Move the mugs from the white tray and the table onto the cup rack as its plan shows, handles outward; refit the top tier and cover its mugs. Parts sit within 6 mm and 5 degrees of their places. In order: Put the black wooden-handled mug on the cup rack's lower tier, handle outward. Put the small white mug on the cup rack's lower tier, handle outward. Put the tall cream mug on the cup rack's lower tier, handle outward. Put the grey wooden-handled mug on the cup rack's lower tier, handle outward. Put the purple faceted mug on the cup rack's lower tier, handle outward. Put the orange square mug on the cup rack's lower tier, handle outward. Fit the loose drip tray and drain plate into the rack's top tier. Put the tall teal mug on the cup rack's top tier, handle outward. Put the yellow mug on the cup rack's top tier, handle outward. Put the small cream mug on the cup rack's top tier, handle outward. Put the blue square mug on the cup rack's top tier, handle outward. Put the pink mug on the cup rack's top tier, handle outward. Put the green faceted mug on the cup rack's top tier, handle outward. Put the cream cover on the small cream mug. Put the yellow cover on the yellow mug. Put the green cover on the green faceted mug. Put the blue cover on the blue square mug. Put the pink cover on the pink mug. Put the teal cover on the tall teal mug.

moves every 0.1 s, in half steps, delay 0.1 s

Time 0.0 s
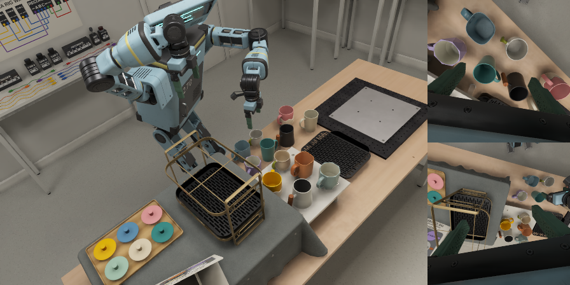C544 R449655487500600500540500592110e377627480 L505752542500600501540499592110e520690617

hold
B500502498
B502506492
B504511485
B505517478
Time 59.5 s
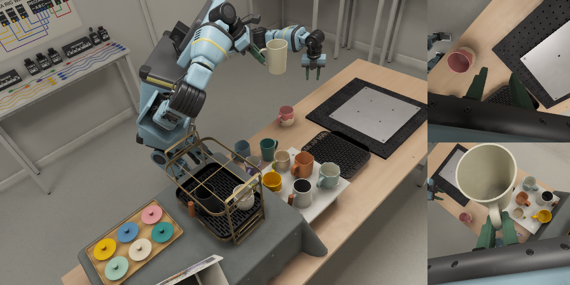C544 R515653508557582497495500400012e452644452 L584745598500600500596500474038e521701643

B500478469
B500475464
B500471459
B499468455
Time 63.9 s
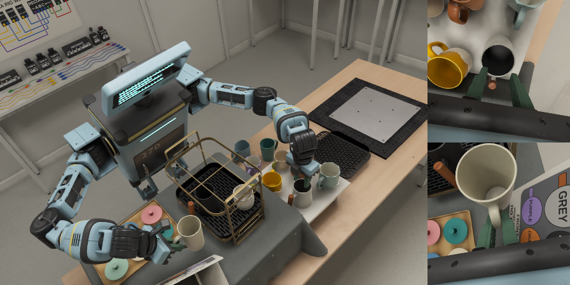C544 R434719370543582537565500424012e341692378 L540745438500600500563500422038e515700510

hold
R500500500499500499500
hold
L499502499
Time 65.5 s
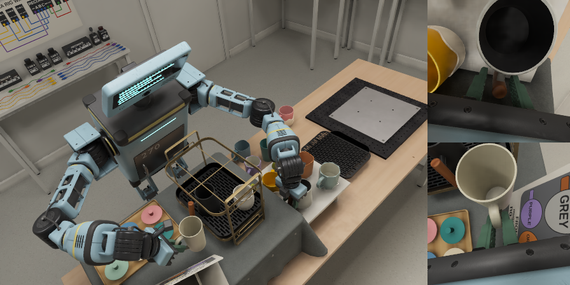C544 R435720370542582538567499426012e343692377 L529767430500600500563500423038e512711505

hold
hold
L500500500500500500461
hold
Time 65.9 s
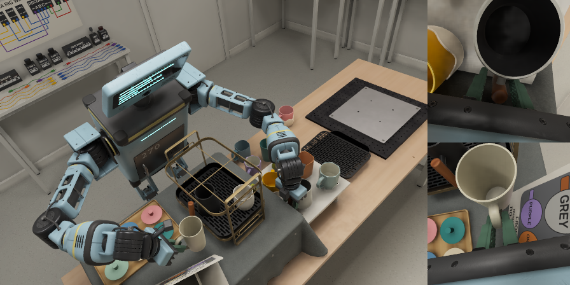C544 R435720370542582538567499426012e343692377 L529768430500600500563500423038e512712505

hold
hold
hold
hold
R493490493 L500492500
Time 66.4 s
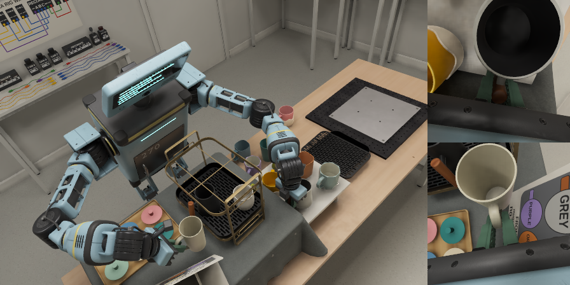C544 R435720370542582538567499426012e343692377 L529768430500600500563500423018e512712505

R484476485 L500484500
R472456475 L500464500
R461440465 L500446503
R457430461501500501500 L499426513500506500500
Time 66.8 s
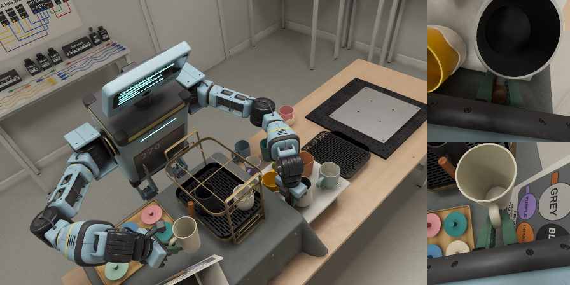C544 R431714366542582538567499426012e342691378 L529763430500600500564500423018e512711505

R457436464 L497420527500514500500
R469452475 L496426553501524499500
R481468483 L495434578500536500500
R493486493 L495446599500548500500
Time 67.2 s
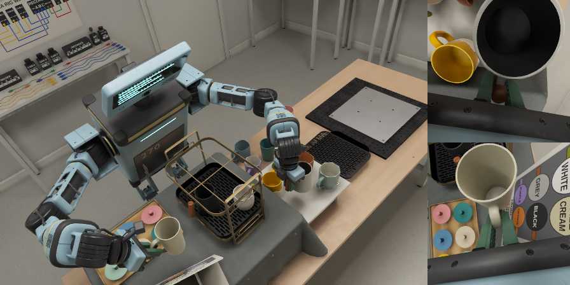C544 R422701359542582538567500426012e341685378 L528747439501600500552500415018e516704512

R499494499 L493454614501554501500
L492458621501558501500
L490460622501558501500
L494464621501558501500
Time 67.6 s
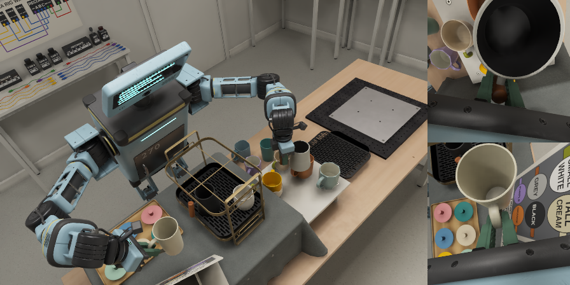C544 R422700358542582538567500426012e341684378 L526737463500600499514499401018e522701535

L503468620503560500500
L518484615501560499500
L535500611500560500500
L554518604501560501500
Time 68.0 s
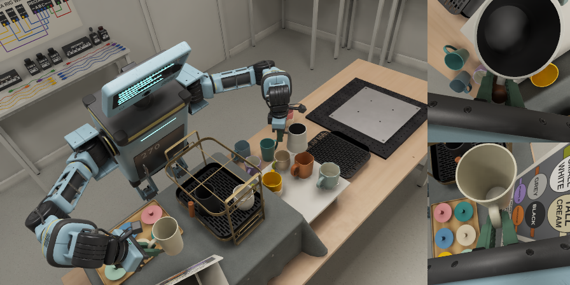C544 R422700358542582538567500426012e341684378 L528732489500600500470500405018e521699559

L567528599503560500500
L574534598501560499500
L574536598499560499500
L575538599500560500500
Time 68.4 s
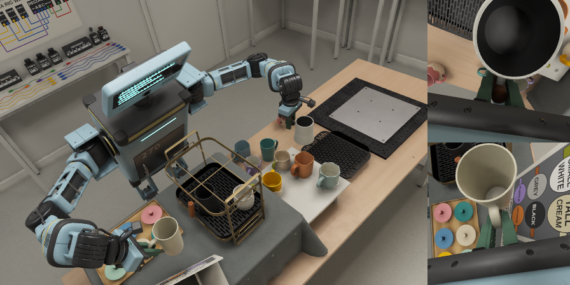C544 R422700358542582538567500426012e341684378 L543738511499600500431500428018e516700578

L575536596501560499500
L575536596500562497500
L577536597500562497500
L577538597501562499500
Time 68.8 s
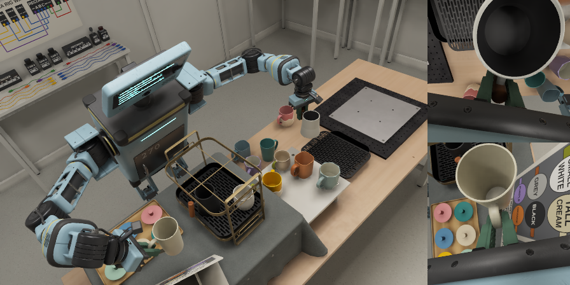C544 R422700358542582538567500426012e341684378 L559746532499600500406499466018e510699589

L574538595501560499500
L575538596500562497500
L571538595500562497500
L554542580501562499500
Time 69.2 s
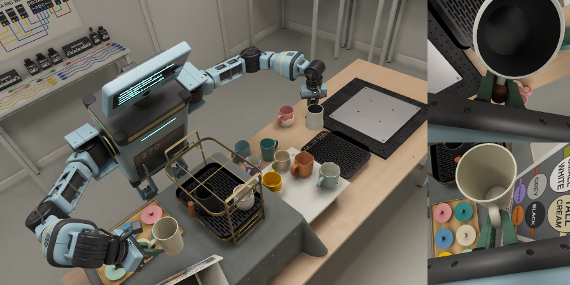C544 R422700358542582538567500426012e341684378 L575755553500600500401500511018e508700591

L535548563500562500500
L502556534500564500500
L469564510501566499500
L441570488501568499500
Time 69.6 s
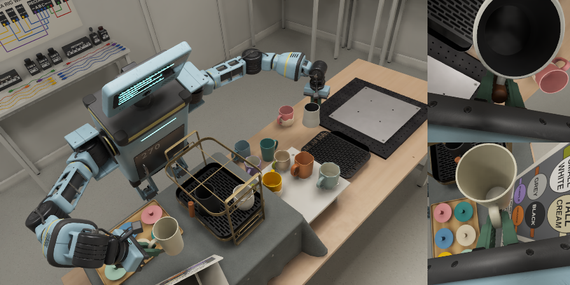C544 R422700358542582538567500426012e341684378 L580766565500600501416500555018e509702590

L425572476499566501500
L419574471499566501500
L425572470499562501500
L433568476499554501500
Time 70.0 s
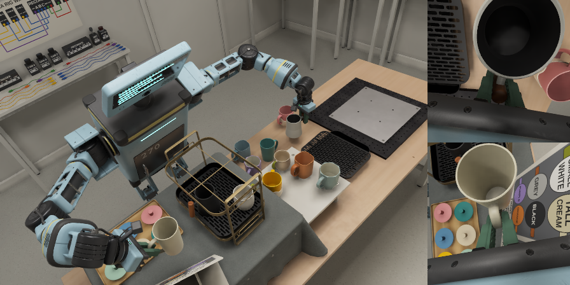C544 R422700358542582538567500426012e341684378 L564782560501600501453500588018e504699597

L448560480499542501500
L468546488500526500500
L483534493500512500500
L493522496
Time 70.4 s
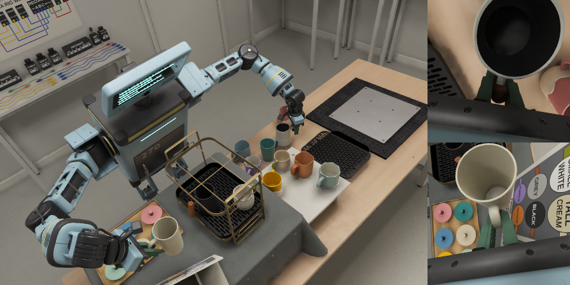C544 R422700358542582538567500426012e341684378 L555794556501600500479500598018e503699598

L499510499
L501504501500500503500
hold
hold
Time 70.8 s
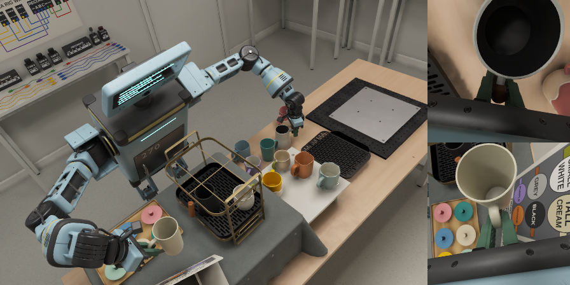C544 R422700358542582538567500426012e341684378 L554797556500600500480500598018e504700597

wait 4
R501500501
hold
hold
hold
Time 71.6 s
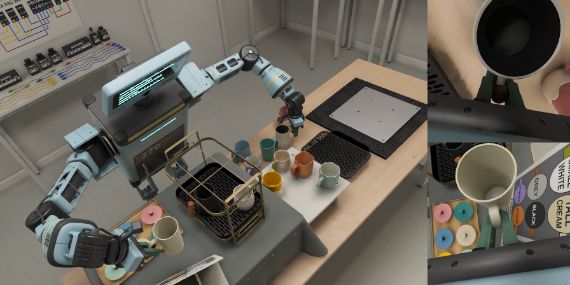C544 R422700358542582538567500426012e342684378 L554796556500600500480500598018e504700597

L496502502500502497500
L495504503500502497521
L495504503500500497500
hold
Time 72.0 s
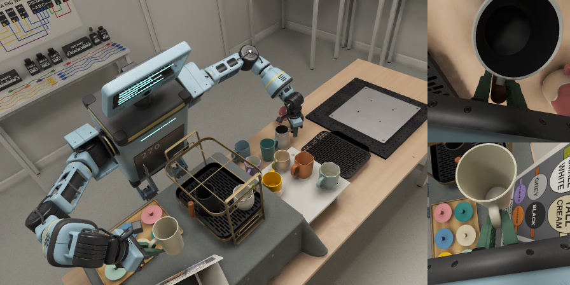C544 R422700358542582538567500426012e342684378 L553797556501600500480500598031e504700597

hold
L501500499499500501500
L501500499498500509500
L499498499498500517500
